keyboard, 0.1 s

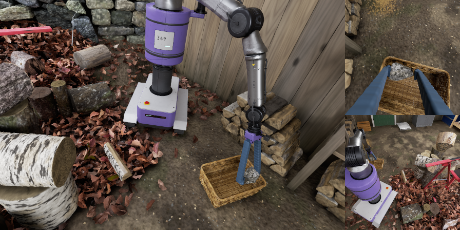R 568 934 637, 18 95 -27, -88 3 -48, 108. Camera 1100, 8 63 77, 99 -12 0

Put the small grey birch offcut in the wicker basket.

> f16 x10
